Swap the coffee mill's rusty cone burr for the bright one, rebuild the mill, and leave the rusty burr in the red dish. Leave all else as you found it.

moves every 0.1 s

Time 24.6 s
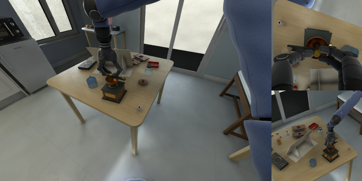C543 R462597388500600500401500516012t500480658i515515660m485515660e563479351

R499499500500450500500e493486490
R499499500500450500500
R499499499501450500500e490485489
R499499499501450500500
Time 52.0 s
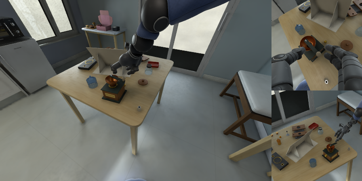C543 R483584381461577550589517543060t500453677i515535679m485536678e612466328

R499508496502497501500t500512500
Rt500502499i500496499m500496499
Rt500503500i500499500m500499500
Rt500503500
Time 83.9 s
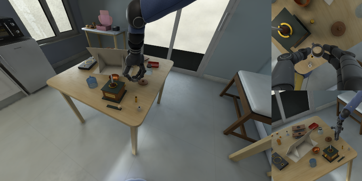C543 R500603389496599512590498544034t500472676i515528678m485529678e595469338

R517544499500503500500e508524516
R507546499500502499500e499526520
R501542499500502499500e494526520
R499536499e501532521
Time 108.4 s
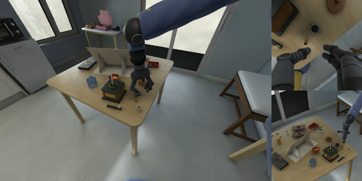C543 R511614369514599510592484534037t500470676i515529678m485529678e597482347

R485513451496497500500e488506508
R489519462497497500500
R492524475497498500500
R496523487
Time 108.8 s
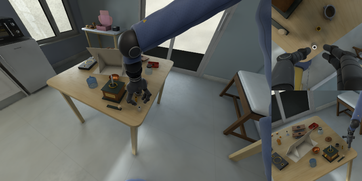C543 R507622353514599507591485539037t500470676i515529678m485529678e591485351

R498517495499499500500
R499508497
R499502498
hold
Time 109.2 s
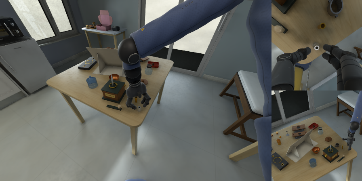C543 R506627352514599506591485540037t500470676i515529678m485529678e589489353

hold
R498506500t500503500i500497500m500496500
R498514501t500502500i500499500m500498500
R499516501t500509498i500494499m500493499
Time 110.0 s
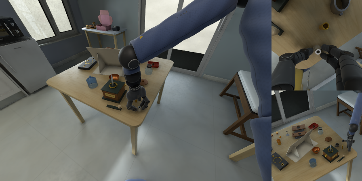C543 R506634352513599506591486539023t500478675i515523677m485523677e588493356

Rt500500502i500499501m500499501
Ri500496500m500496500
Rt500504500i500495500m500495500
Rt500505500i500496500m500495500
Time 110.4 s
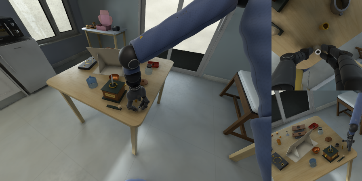C543 R506634353513599506591486539021t500477676i515521678m485521678e588493356

Rt500505500i500496500m500495500
Ri500495500m500495500
Rt500504500m500495500
R499499499t500505500i500496500m500495500
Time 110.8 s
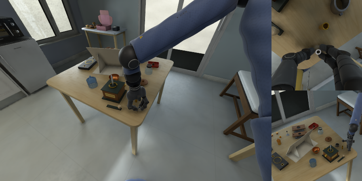C543 R506634353513599506591486539011t500482677i515517678m485515678e588493356

Ri500495500m500495500
Rt500499500i500500501m500498500
Rt500507497i500495498m500494498
Rt500515493i500489495m500488495
R499498499t500522490i500484493m500484493
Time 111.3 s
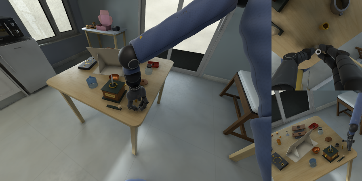C543 R506634353513599506591485539007t500484676i515515678m485513678e588493356

R499490499t500520490
R499481499t500519491i500484493m500484493
R499478499i500483493
R499481499
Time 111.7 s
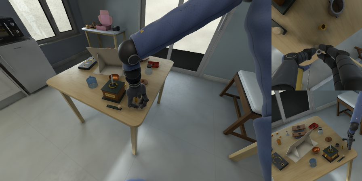C543 R506628352513599506591485539005t500487675i515515678m485513678e589489353

R499489500
R499495500
hold
hold
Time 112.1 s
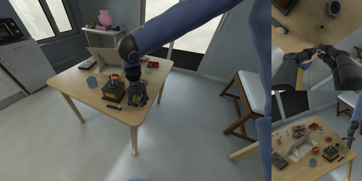C543 R506625353513599506591486539005t500487675i515515678m485512678e590488352

R494493503500499500500
R488487508
R480481513500498499500e484488497
R475477517500497498500
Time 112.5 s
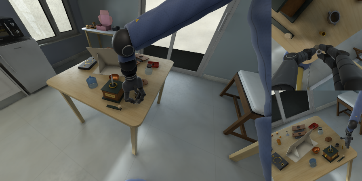C543 R500619357514599506590485541005t500487675i515515678m485512678e586485351

R471472520501497498500t500518492m500483492
R470469522501498499500
R468469522501497499500e471482492
R468469522501497498500e462469482
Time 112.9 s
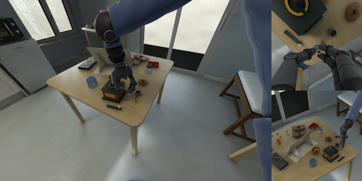C543 R487607367516599507588483545005t500487675i515515678m485512678e574477349

R468468522501497498500e461470481
R468468522501497499500e466480487
R469469523501497499500
R469469523501497499500
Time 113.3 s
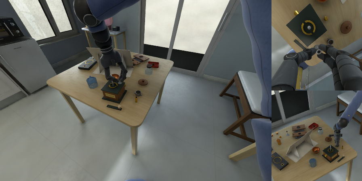C543 R474594377518598508585481549005t500487676i515515678m485512678e558467342

R468469522501497498500
R468471521501497498500e460486483
R474479517501497499500e462484480
R482489512501498499500t500517492i500482492e473492487
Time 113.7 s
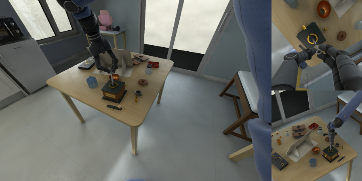C543 R462583386520598509583479552005t500487676i515515678m485512678e542460335

R491500507e485501498
R496507503500499500500
R499506500
hold
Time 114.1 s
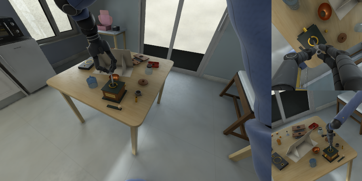C543 R460585387520598509582478553005t500487676i515515678m485512678e538461334

R499498498501500500500
hold
R500500499
R500506499501500500500
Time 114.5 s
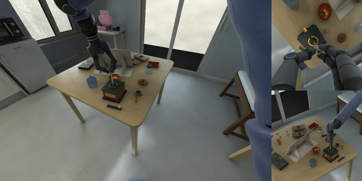C543 R460586387520598510582478553005t500487676i515515678m485512678e538461334

R500511499
R499512498501500500500
R499510499
R499508499
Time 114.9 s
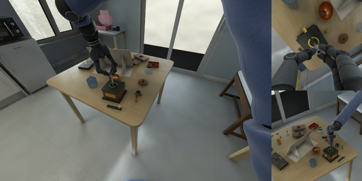C543 R460591387520597511582477552005t500487676i515515678m485512678e538463336

R499506499
R499506499
R499506499
hold
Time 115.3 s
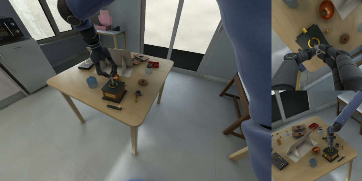C543 R460594387520597511582477552005t500487676i515515678m485512678e538465338

hold
hold
hold
R499505499
R499512499
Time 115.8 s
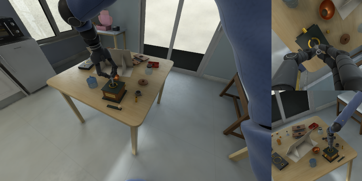C543 R460596387520597511582477552005t500487675i515515678m485512678e538465339

R499515499
R499515499
R500514498
R500514498t500516493i500481491
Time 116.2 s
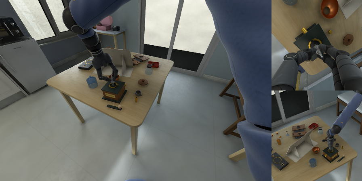C543 R460603387520597511582477553005t500487675i515515678m485512678e537469342

R499514499
R499514499
R499513499
R499510499
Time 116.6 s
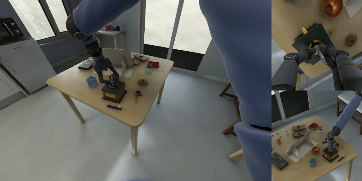C543 R460609387520597511582477553005t500486676i515515678m485512678e536473344

R499508499
R499506499
hold
hold
R499500499t500508497i500490496m500491496
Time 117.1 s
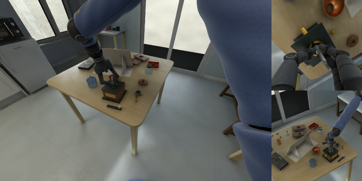C543 R460611387520597511582477552005t500486676i515515678m485512678e536475346

R499499499t500499500i500499500m500499500
Rt500498500i500502500m500502500
R500497499t500500499i500501500m500501500
R500490498t500499500i500502500m500501500
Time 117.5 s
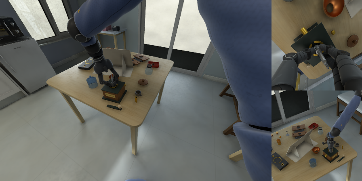C543 R460611387520597511582478553008t500484676i515516678m485514678e536474345

R499480498t500498500i500502500m500502500
R499469499500501501500t500487501i500512500m500514500e504484488
R500461499t500485501i500516499m500519499e507480485
R501455499501501502500t500488500i500512499m500516499
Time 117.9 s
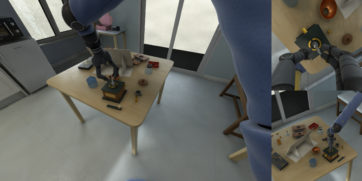C543 R460597387518598511583479552033t500472677i515528678m485527678e539467340

R504454500501501502500t500498500i500501500m500503500
R516463500500502503500t500494500i500504500m500505500
R528477500500502504500t500486500i500512500m500512500
R539493501500502505500i500513500m500513500
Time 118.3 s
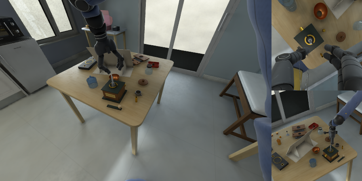C543 R467584388514598512585482550045t500466677i515533678m485533678e552460335

R546507501500503505500
R548514501500503505500e558508505
R546516500501502505500
R543520500501502505500
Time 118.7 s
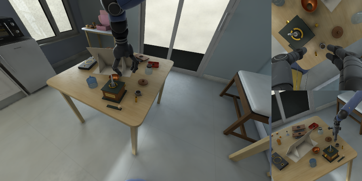C543 R489590388505599512588489546063t500456676i515542678m485542678e576462337

R540526500500503505500
R534533500500503504500
R527539500501502504500e534526511
R518543500501502504500e524527513
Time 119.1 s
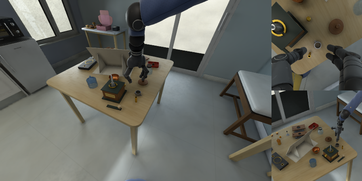C543 R503606389499599513590495543064t500456676i515542678m485542678e595472340

R511544500500502503500
R506542499500501502500
R501535499501501502500
R500526499
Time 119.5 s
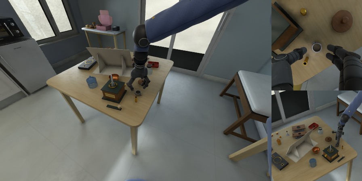C543 R505624389496599513591498541064t500456676i515542678m485542678e600483347

R499517499
R499507499
hold
hold
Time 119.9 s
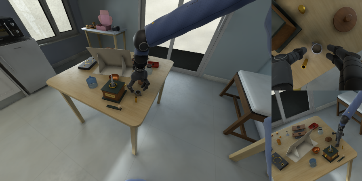C543 R506627389496599513591498541064t500456676i515542678m485542678e600487349

hold
R499499499
R499504499t500501500i500499500m500499500
R499512499t500505500i500496500m500497500e498508505
R499516499t500503500i500497500e498510507
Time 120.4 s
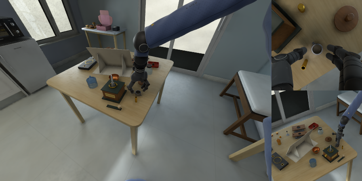C543 R505629389496599513591498541062t500457676i515541678m485542678e599488350

R498516499t500504500i500497500m500497500e499512508
R498511499t500509498i500493499m500492499e500509506
R499505499t500502500i500498500m500499500e501505503
Rt500499500m500499500e502502501
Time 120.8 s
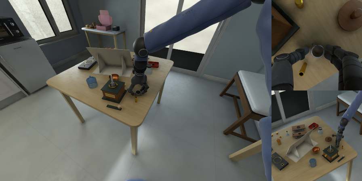C543 R505635389496599513591498541049t500465676i515536678m485536677e598491352

Rt500496501i500502501m500502501
Rt500504500i500496500m500496500
Rt500504500i500495500
Rt500504500m500495500
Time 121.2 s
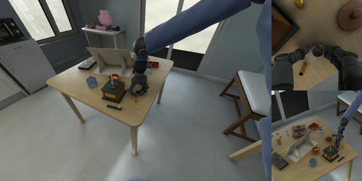C543 R505635389496599513591498541048t500465676i515534678m485535678e598491352

Rt500504500i500495500m500495500
Rt500504500i500495500m500496500
Rt500504500i500495500m500495500
Rt500504500i500495500m500496500
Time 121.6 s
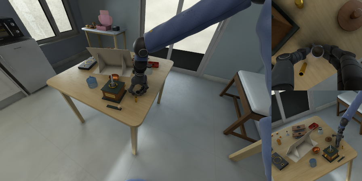C543 R505635389496599513591498541040t500468676i515530678m485531678e598491352

Rt500504500i500499500m500496500
Rt500502500i500498500m500499500
Rt500507498i500494498m500495499
Rt500512496i500489497m500491497
Rt500514495i500488496m500489496
R499493499t500515496i500488497m500489497
R499484499
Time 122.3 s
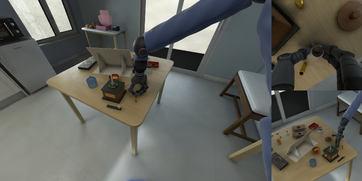C543 R505633389496599513591498541034t500471676i515527678m485528677e598490351

R499478499t500514496
R499478499
R499484499
hold
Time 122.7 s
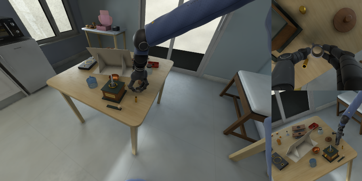C543 R505626389496599513591498541034t500471676i515527678m485528678e599486349

R500498499
hold
hold
R499489499e502495496
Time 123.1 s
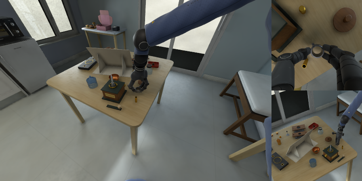C543 R505626389496599513591498541034t500471676i515527678m485528678e600486348

R498478499e502489492
R495467499500499500500e502483489
R491460499500498500500e499480487
R483455499500498500500e493478487
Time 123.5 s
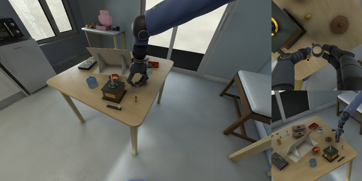C543 R503611389495599513591499542034t500471676i515527678m485528678e600478343

R476454499500497500500e485478488
R468457499500497499500
R461462498500497499500
R456468498500497500500
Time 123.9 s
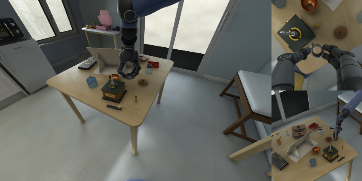C543 R488594389495599513589498546034t500471676i515527678m485528678e590469339

R454473498500497500500
R452476498500497500500e460491500
R452478498500497500500e460491500
R458483498500497500500e466496501
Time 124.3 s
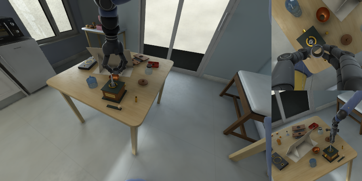C543 R468584388495599512586498550034t500471676i515527678m485528678e573464339

R468492498500497500500e474500503
R482502499
R492507500
R498506499
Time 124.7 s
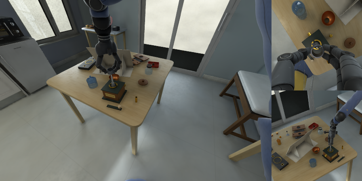C543 R461586388495599512585498552034t500471676i515527678m485528678e565465340

hold
R499498498
hold
R499500499
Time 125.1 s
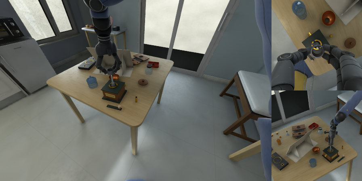C543 R461586388495599512585498552034t500471676i515527678m485528678e565465340

R499508499500499500500
R499519499500498500500
R499530499
R499536499
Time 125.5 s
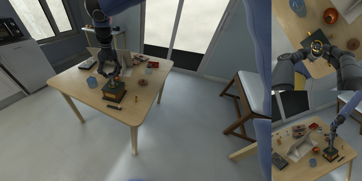C543 R461596388494599512584498554034t500471676i515527678m485528678e565469344

R499534499
R499528499e496515511
R500520499
R500513499
